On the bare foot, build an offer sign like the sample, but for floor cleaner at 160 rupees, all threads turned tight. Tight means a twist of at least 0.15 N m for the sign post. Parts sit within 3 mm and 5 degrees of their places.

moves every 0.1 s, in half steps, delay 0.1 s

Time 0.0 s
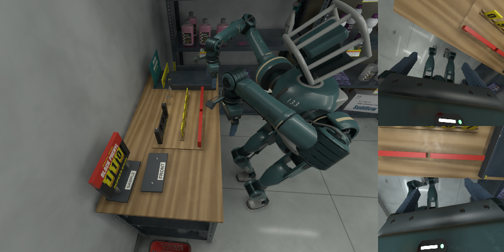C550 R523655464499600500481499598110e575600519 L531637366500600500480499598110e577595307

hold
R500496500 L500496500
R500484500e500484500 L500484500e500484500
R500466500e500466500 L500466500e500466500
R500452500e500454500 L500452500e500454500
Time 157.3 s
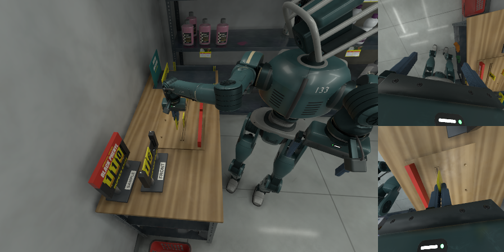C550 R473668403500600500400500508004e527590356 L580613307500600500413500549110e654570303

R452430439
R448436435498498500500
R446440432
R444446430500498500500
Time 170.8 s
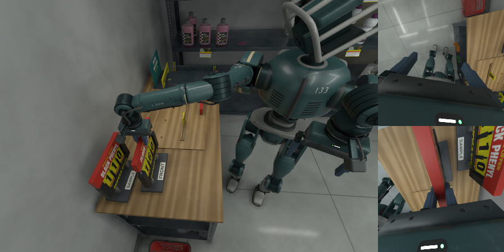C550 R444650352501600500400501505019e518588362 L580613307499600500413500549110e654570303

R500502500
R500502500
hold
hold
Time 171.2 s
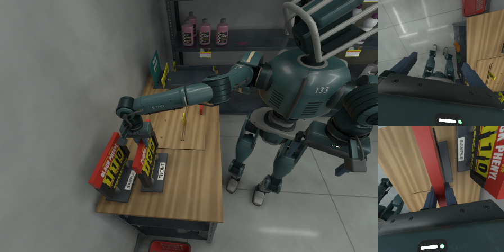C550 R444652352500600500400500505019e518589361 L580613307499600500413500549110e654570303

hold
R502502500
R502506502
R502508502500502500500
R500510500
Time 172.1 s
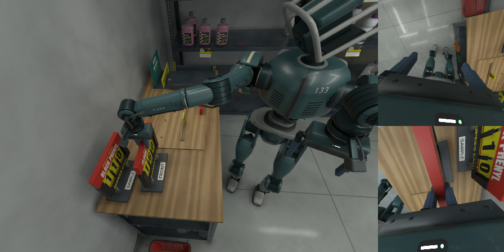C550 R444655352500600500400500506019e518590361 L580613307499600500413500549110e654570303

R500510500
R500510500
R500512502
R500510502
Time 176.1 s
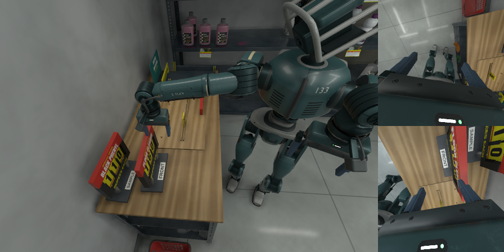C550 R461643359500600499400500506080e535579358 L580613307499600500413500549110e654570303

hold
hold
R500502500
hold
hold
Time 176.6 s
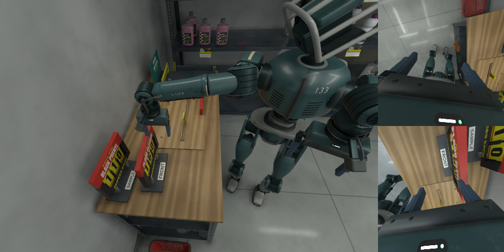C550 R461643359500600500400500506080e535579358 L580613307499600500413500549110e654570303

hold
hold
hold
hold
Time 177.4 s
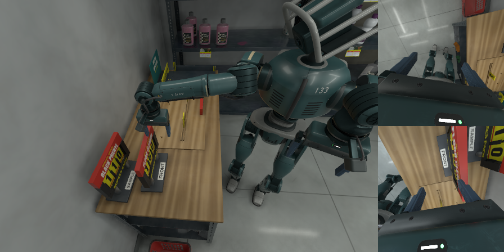C550 R461643359500600500400500506080e535579358 L580613307499600500413500549110e654570303

done
